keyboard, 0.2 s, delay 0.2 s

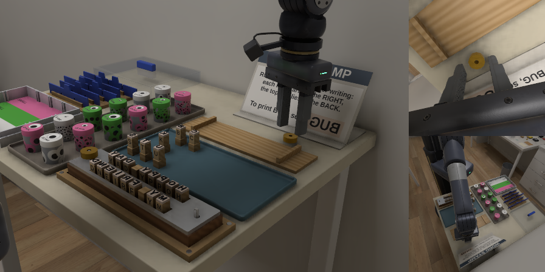R 158 297 708, -1 100 0, -54 0 84, 36. Base. Camera 333, 0 41 91, 100 -1 0

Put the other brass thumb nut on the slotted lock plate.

> f7
